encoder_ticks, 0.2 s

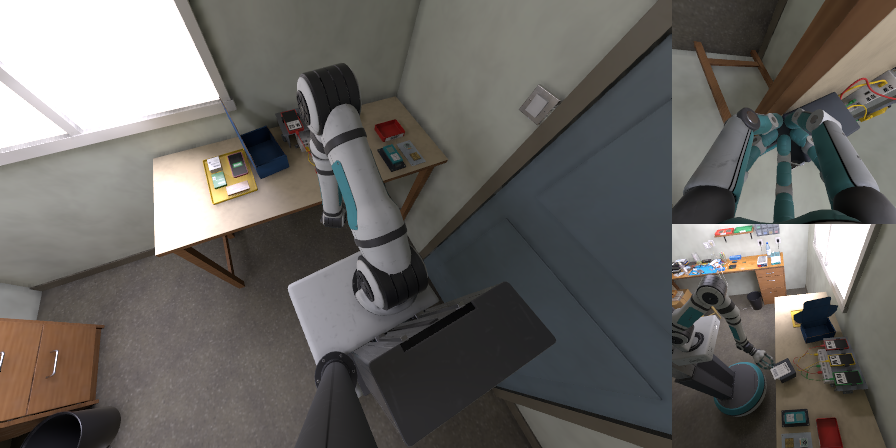R joints 1 49 139 33 -59 6, 496 -120 878, 63 -47 -61, 49 -37 79, 16, tips 0 -16 146, 15 -5 147, 9 13 147, -9 13 147, -15 -5 147. Torso joints 769. Base. Camera 0 159 1696, 42 -21 -89, -44 -90 0
2055,2606,3628,2422,1380,2112,16,0,-16,146,15,-5,147,9,13,147,-9,13,147,-15,-5,147,769,0,0,2048

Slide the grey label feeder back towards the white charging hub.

2057,2599,3627,2423,1392,2106,16,0,-16,147,15,-5,147,10,12,146,-10,13,147,-15,-5,147,769,0,0,2048
